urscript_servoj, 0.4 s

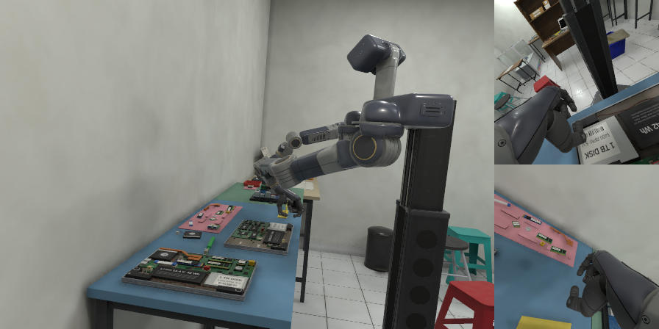R joints 95 103 -102 109 77 -42 36, 432 -428 152, 0 1 -100, 98 -20 0, 12, tips 18 28 106, 17 66 108, 6 43 74, -10 41 66, -21 39 60. L joints -40 71 -65 27 94 -108 -107, 298 -190 52, -7 17 -98, 100 3 -6, 10, tips 18 -29 106, 18 -65 108, 6 -44 74, -10 -40 66, -22 -40 59. Torso joints 602. Base. Camera 260 1132 404, 17 -98 -11, -98 -18 7
servoj([1.6497, 1.7944, -1.7836, 1.9067, 1.3491, -0.7286, 0.6250]) # right
rq_move(224) # right
set_thumb([0.018, 0.028, 0.106]) # right
set_index([0.017, 0.066, 0.108]) # right
set_middle([0.006, 0.043, 0.074]) # right
set_ring([-0.010, 0.041, 0.066]) # right
set_little([-0.021, 0.039, 0.060]) # right
servoj([-0.6930, 1.2462, -1.1361, 0.4695, 1.6454, -1.8797, -1.8733]) # left
rq_move(227) # left
set_thumb([0.018, -0.029, 0.106]) # left
set_index([0.018, -0.065, 0.108]) # left
set_middle([0.006, -0.044, 0.074]) # left
set_ring([-0.010, -0.040, 0.066]) # left
set_little([-0.022, -0.040, 0.059]) # left
set_torso([0.602])
set_base([0.000, 0.000, 0.0000])

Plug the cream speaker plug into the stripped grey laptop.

servoj([1.6485, 1.7936, -1.7857, 1.9081, 1.3441, -0.7279, 0.6296]) # right
rq_move(223) # right
set_index([0.017, 0.067, 0.108]) # right
set_middle([0.006, 0.043, 0.075]) # right
servoj([-0.3988, 1.1468, -1.2129, 0.9079, 1.6560, -1.9003, -1.8116]) # left
rq_move(237) # left
set_thumb([0.018, -0.031, 0.106]) # left
set_index([0.018, -0.062, 0.107]) # left
set_middle([0.006, -0.044, 0.073]) # left
set_ring([-0.010, -0.040, 0.065]) # left
set_little([-0.021, -0.039, 0.059]) # left
set_torso([0.603])
set_base([0.000, 0.000, -0.0002])
